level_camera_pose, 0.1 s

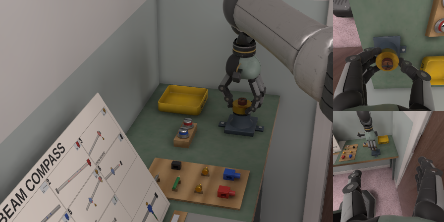R 587 482 1303, -80 50 33, 37 -2 93, 126, tips 0 -75 145, 23 74 147, 0 74 147, -23 74 147. L 186 705 1327, -1 100 0, -92 0 39, 46, tips 0 29 145, 23 -25 147, 0 -34 147, -23 -24 146. Base. Camera 778, -1 48 88, 100 2 0
R647621576420550533537498593126t500500500i500500500m500500500r500500500 L547676582499600500408500539046t500500500i500500500m500500500r500500500 B500500500

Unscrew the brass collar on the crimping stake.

R647620576 L547676581499600500400499492046t500501500i500499500m500499500r500499500
